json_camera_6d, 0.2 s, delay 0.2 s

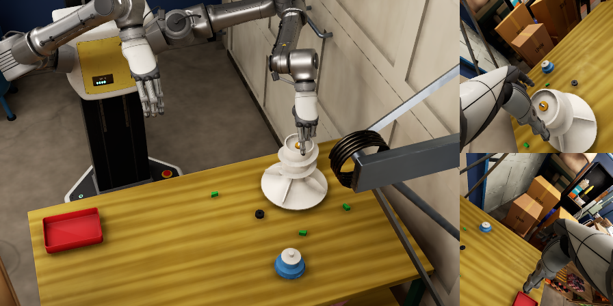R -199 -145 1584, -1 71 71, 35 66 -66, 104, tips 9 -10 133, 25 112 135, 7 113 135, -11 113 131. L 212 -47 1915, -1 70 71, -10 -71 70, 74, tips 9 10 133, 16 -112 134, 7 -47 80, -11 -43 71. Base. Camera 1544, 1 -71 -70
{"right": {"position": [-0.199, -0.145, 1.584], "rotation": [0.936, -0.240, 0.258, 0.352, 0.664, -0.659], "gripper": 0.104, "thumb": [0.009, -0.010, 0.133], "index": [0.025, 0.112, 0.135], "middle": [0.007, 0.113, 0.135], "ring": [-0.011, 0.113, 0.131]}, "left": {"position": [0.212, -0.047, 1.915], "rotation": [-0.994, 0.066, -0.082, -0.104, -0.707, 0.699], "gripper": 0.074, "thumb": [0.009, 0.010, 0.133], "index": [0.016, -0.112, 0.134], "middle": [0.007, -0.047, 0.080], "ring": [-0.011, -0.043, 0.071]}, "base": [0.000, 0.000, 0.000]}

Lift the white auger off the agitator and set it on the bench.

{"right": {"position": [-0.199, -0.145, 1.584], "rotation": [0.936, -0.241, 0.258, 0.352, 0.663, -0.660], "gripper": 0.104, "thumb": [0.009, -0.010, 0.133], "index": [0.025, 0.112, 0.135], "middle": [0.007, 0.113, 0.135], "ring": [-0.011, 0.113, 0.131]}, "left": {"position": [0.212, -0.032, 1.931], "rotation": [-0.995, 0.059, -0.076, -0.095, -0.703, 0.705], "gripper": 0.074, "thumb": [0.009, 0.010, 0.133], "index": [0.016, -0.111, 0.135], "middle": [0.007, -0.047, 0.080], "ring": [-0.011, -0.043, 0.071]}, "base": [0.000, 0.000, 0.000]}
